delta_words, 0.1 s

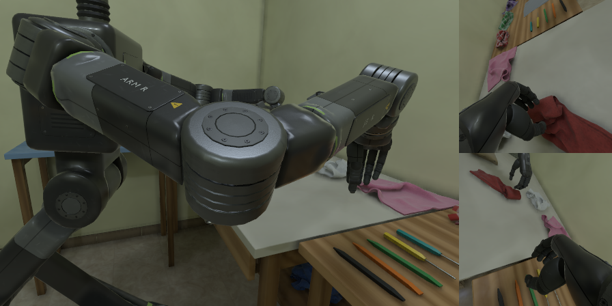R 272 197 521, 0 100 0, 42 0 91, 37, tips 15 21 124, 21 73 125, 4 73 125, -12 73 122, -28 75 109. L 208 255 938, -13 98 12, -70 -18 69, 37, tips 15 -21 125, 21 -73 125, 4 -73 126, -12 -73 121, -28 -75 109. Base. Camera 1139, 1 26 96, 100 -4 0

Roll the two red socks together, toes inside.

R right 1 tipaway 0 open 1t500500500i500500500m500499500r500499500l500500500 L right 19 down 12 near 20 cw 3 close 1t500501500i500500500m500500500r499500500l499500501 B500500500
